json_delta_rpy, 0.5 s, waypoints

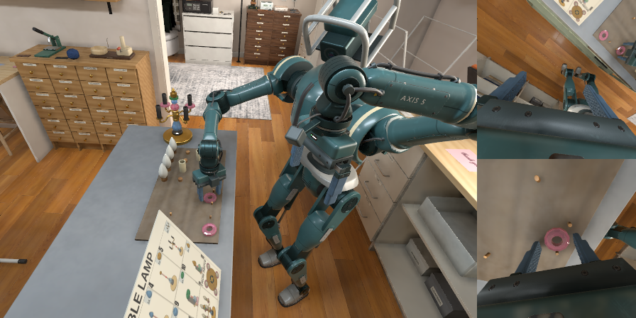R 468 -22 33, 0 0 -100, -99 -15 0, 62. L 370 348 402, 0 0 -100, 0 -100 0, 110. Base. Camera 688 653 763, -34 -71 -62, -92 40 5

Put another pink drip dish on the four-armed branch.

{"right": {"position": {"x": -0.3, "y": -0.4, "z": -11.3}, "rotation": {"roll": 0.2, "pitch": 0.1, "yaw": -0.3}}, "left": {"position": {"x": -0.1, "y": 0.0, "z": 0.0}}, "base": {"forward": 0.0, "left": 0.1, "turn_left": 0.0}}
